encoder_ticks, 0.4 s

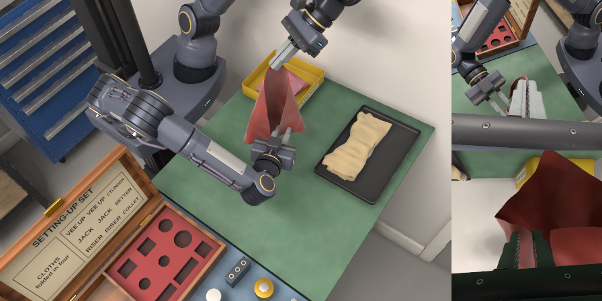R joints -1 57 -1 72 54 85 54, 523 13 169, -30 93 -23, -95 -31 0, 19. L joints -12 39 8 46 23 108 -92, 486 32 392, -37 -63 -68, -87 50 1, 2. Torso joints 525. Camera 889 -548 1091, -41 38 -83, 78 62 -10
2032,2691,2032,2863,2663,3013,2666,19,1915,2491,2139,2574,2315,3282,999,2,525

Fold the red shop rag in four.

2037,2690,2031,2865,2660,3018,2663,16,1915,2491,2140,2573,2315,3283,999,0,525
